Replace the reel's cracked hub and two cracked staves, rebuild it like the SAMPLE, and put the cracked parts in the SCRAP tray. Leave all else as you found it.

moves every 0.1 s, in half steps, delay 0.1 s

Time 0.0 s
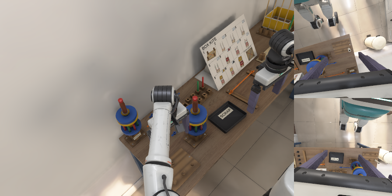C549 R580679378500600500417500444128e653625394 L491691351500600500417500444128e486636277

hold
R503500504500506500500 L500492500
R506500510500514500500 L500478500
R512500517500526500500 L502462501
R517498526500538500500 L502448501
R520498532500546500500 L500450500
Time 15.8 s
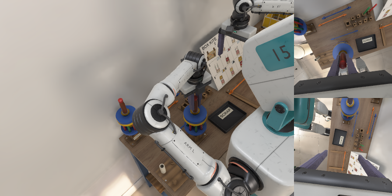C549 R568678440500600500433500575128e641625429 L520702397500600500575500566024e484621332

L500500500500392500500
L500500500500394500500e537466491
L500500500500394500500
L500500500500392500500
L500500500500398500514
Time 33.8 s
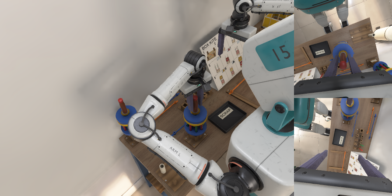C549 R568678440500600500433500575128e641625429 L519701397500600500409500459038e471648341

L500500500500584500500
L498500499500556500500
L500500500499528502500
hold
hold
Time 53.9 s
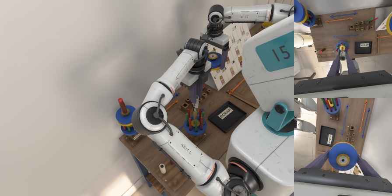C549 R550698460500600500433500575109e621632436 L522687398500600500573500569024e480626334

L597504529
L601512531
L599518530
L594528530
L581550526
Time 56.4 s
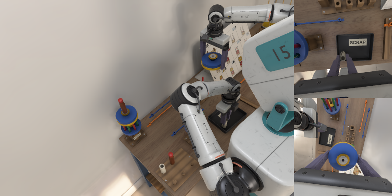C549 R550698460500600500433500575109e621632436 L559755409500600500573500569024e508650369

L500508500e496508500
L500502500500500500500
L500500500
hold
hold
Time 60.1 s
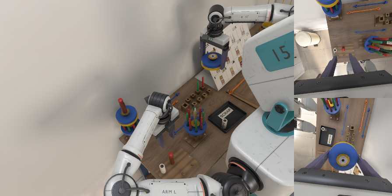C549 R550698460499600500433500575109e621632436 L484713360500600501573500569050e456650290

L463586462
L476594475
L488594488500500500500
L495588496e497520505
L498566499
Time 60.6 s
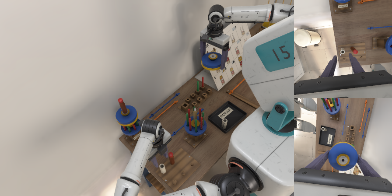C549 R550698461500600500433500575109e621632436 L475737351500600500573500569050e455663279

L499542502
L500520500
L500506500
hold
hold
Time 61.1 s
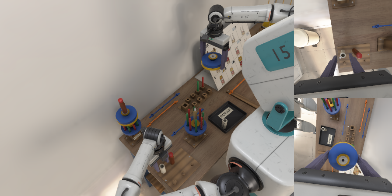C549 R550698460500600500433500575109e621632436 L475747351500600500573500569050e455665280

L499508502
L499518502
L499522502
L499520502
L499518502
L499516502
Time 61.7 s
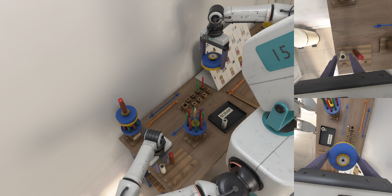C549 R550698460500600500433500575109e621632436 L475752351500600500573500569050e454666281

hold
L501502498498500499500
hold
L500500500500500500460
L498500499500500500460
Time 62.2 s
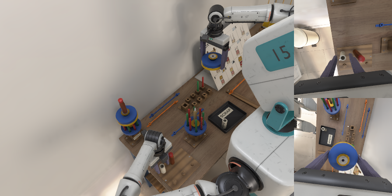C549 R550698461500600500433500575109e621632436 L475754352500600500573500569050e454667282

L500500500500500500460
L500500500
L500500500500500500460
L500500500500500500476
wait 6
L500486500
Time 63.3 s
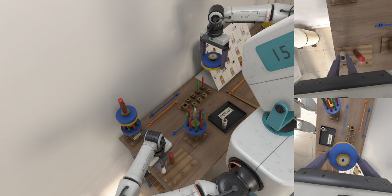C549 R550698460500600500433500575109e621632436 L475754352500600500573500569024e454667282

L500470500
L500460500
L501450498
L500430500
L500412500e506470492
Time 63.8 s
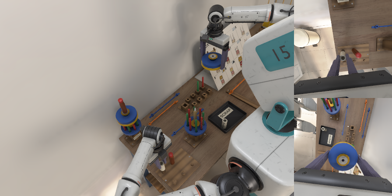C549 R550698461500600500433500575109e621632436 L475743351500600500573500569024e455665280

L504402502
L507400508
L517402519
L528406529
L543416540e506442556
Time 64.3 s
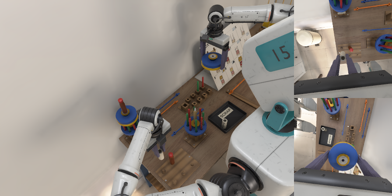C549 R550698460500600500433500575109e621632436 L477717354500600500573500569024e456657281

L551428551500500500500e511438565
L555434557
L558438559
L560440560
L559440562
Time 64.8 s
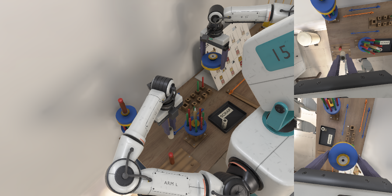C549 R550698461500600500433500575109e621632436 L492697369500600499573501569024e459641300

L563446563
L565454564502500501500e545456573
L566466570e551462573
L568478570e552472576
L565490564
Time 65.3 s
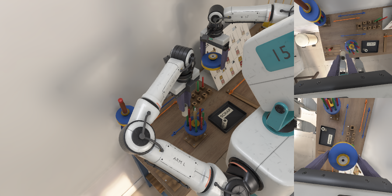C549 R550698460500600500433500575109e621632436 L509685387499600499573501569024e471629321

L554504555
L533526533
L513542515
L503540504
L500532500
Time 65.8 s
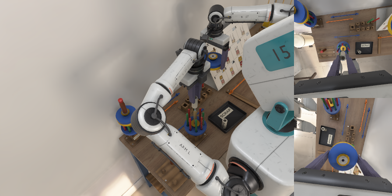C549 R550698460500600500433500575109e621632436 L519691397500600500573500569024e478629335

L500526500
L498522499
L498514499
hold
hold
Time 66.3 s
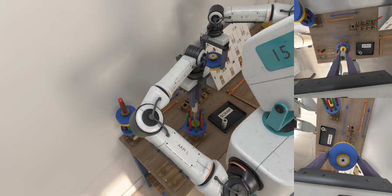C549 R550698461500600500433500575109e621632436 L519696397500600500573500569024e477631335

hold
L503500499
L503504499
L503506499
L501508498
L500508500
L500510500
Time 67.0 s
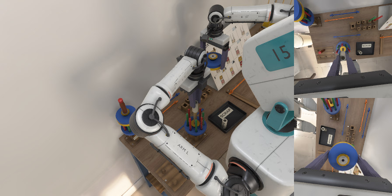C549 R550698461500600500433500575109e621632436 L520697397500600500573500569024e477631335

L500518500
L500526500
L500532500
L500534500
L500534500
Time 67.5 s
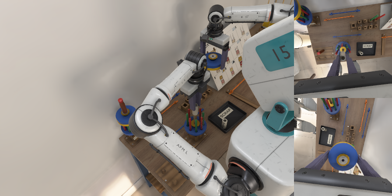C549 R550698460500600500433500575109e621632436 L520703397500600500573500569024e476633336

L501534498
L500534500
L500534500
L500534500e498508504
L500534500e498508504
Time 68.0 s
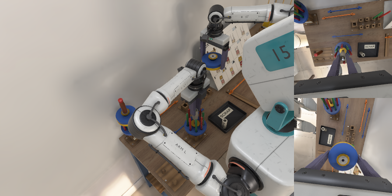C549 R550698461500600500433500575109e621632436 L520713397500600500573500569024e474637338

L500534500e497510505
L500532500
L500524500
L500516500
L500512500
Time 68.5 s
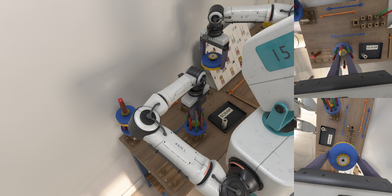C549 R550698461500600500433500575109e621632436 L520721397500600500573500569024e474639339

L500508500
hold
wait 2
L500500500500500500510
hold
hold
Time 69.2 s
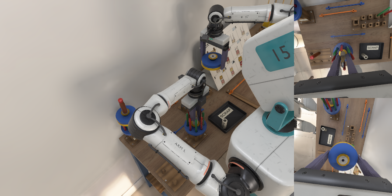C549 R550698460500600500433500575109e621632436 L520723397500600500573500569024e474640340

hold
hold
hold
L500492500
L500476500
L500464500
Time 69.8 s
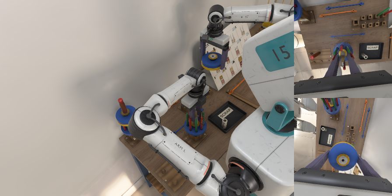C549 R550698461500600500433500575109e621632436 L520720397500600500573500569034e474639339

L500456500
L500450500
L500444500
R495498491 L497434496500500500540
R488498474 L489420490498500499540
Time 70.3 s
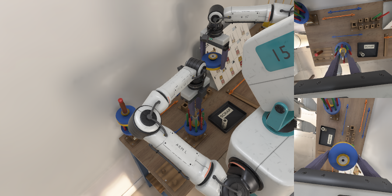C549 R550698460500600500434500575109e621632436 L519706397500600500573500569034e475634336

R477496451 L467432475498500499540
R466496428 L440466454500500500540
R457494413e472476480 L422494440500500500540
R453494404e466472475 L418504436500500500540
R454494402e461476475 L418504436500500500540
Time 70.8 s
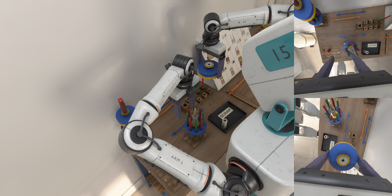C549 R541697443500600500433500575109e617628433 L506697386500600500573500569074e469633324

R454494402e458480473 L417504438500500500540
R454494402e455480469 L417504438497500501540
R454494402 L418502436497500501540
R454494402 L420502440499500502540e484526422
R454494402 L425502444499500502540
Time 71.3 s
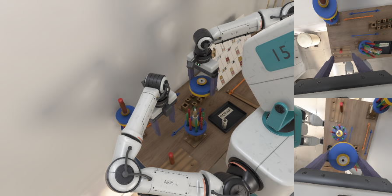C549 R527696413500600500433500575109e602621422 L481698367500600501573499569089e459643296

R458498411 L440502454499500502540
R466506428 L460502468
R477520451 L477502482
R489538477 L490500493
R496542494e491508500
